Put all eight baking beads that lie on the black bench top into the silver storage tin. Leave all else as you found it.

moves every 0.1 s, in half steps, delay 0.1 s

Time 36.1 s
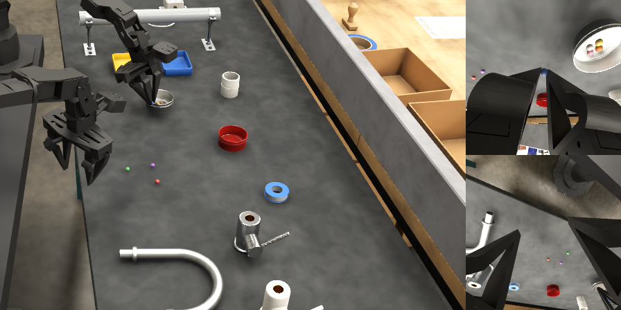C537 R440712509502600503421500562066 L470728601535593485559491580008

L541478596483482478500
L532506572487486483500
L522530548491490490500
L512536522494496493500
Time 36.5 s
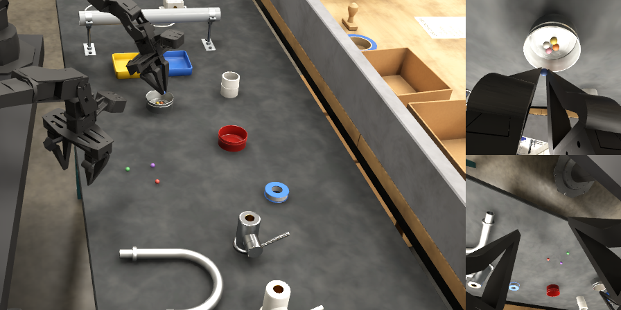C537 R440712509502600503421500562066 L475732616543589483551492586008

L503538503498500499500
L499530498
L499516496
hold
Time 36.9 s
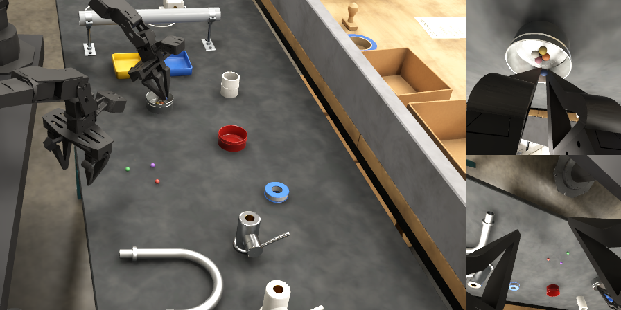C537 R440712509502600503421500562066 L476737617544588482550492586008

hold
hold
hold
L499494498499500498510
L499494498499500498506
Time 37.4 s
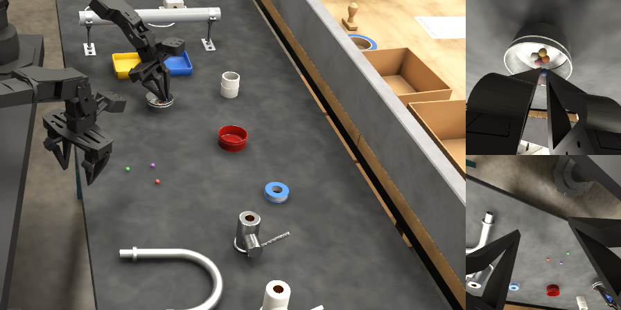C537 R440712509502600503421500562066 L476738617544588482550492586008

hold
L501494496
L502470493497500497500
L507430490496500493500
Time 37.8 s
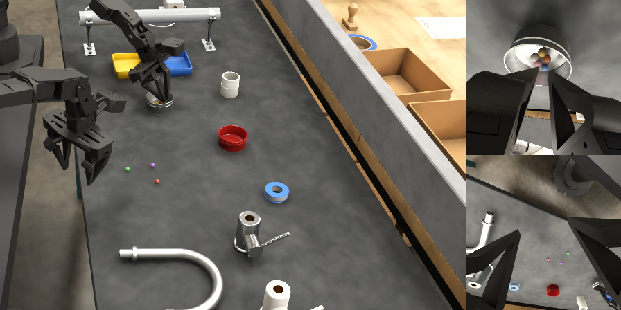C537 R440712509502600503421500562066 L475738617544588483550492586014

L508408475496502493500
L509404450496506493500
L507412415495512491500
L505430382497518490500
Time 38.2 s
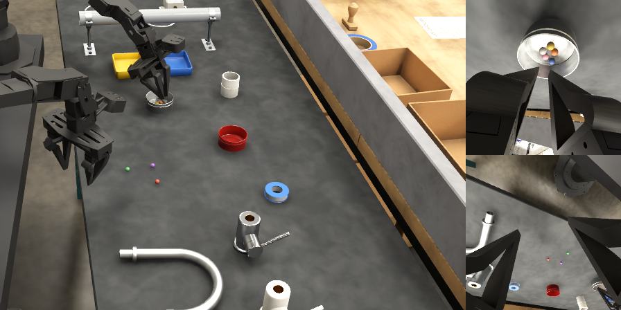C537 R440712509502600503421500562066 L475734614542589483551493586014

L503446360497520490510
L499468347498522494500
L495478341498522494500
L493480342496524495500
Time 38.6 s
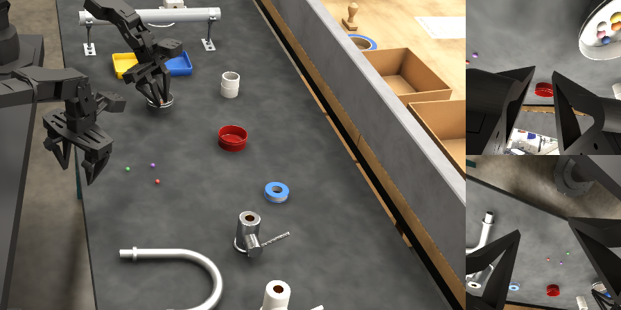C537 R440712509502600503421500562066 L475728594542588478559492580024

L492482344496524495500
L492484351496522495500
L492490359497520497500
L491500370497518497500
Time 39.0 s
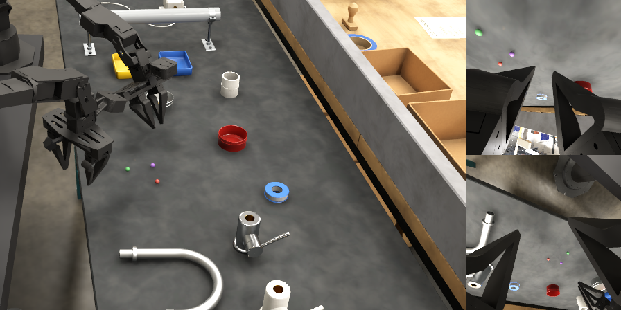C537 R440712509502600503421500562066 L474728572540587473568491573024

L494510390497516497500
L497522416496512495500
L501526446496508495500
L505524472497504497500
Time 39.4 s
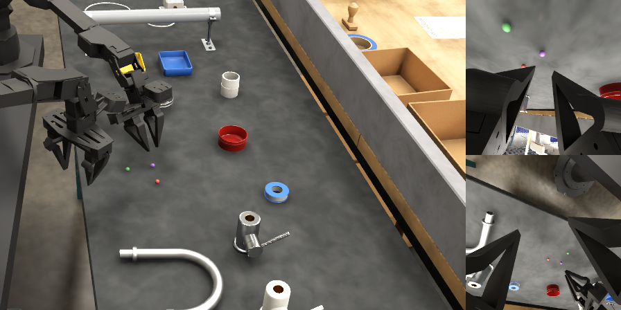C537 R440712509502600503421500562066 L473732556538587470574491567024

L506512486
hold
L506486492
hold
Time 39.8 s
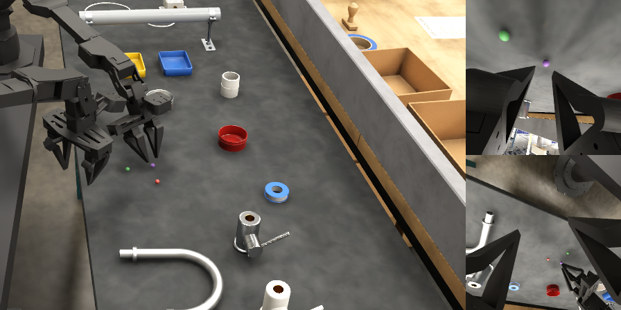C537 R440712509502600503421500562066 L473737554538588469574491566024

hold
L505498495
L505508495497502497500
L505514496
L503512497
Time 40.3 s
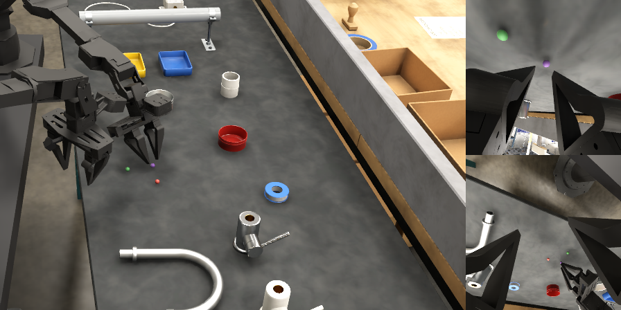C537 R440712509502600503421500562066 L473739554538587469575491566024

L503504497
L503496497498500499476
hold
hold
